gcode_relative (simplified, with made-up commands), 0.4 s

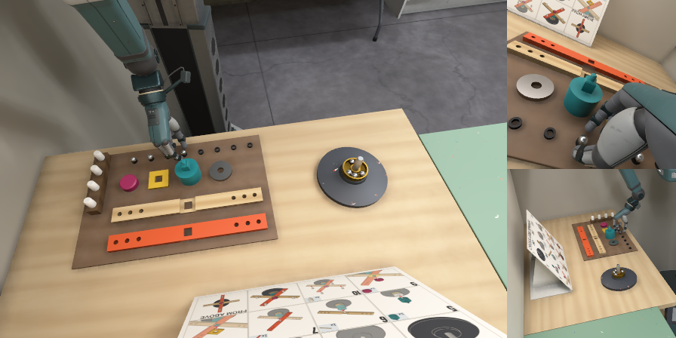R 385 136 26, 1 28 -96, 100 -4 0, 13, tips 15 27 124, 15 67 126, 6 43 74. Base. Camera 774 392 605, -51 -9 -86, -9 99 -5

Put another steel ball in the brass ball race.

G91 G1 X0.0 Y0.1 Z-1.9 A0.0 B0.0 C0.0 S5.4
M100 (thumb) -0.3 5.1 -0.1
M100 (index) 0.1 -6.9 0.0
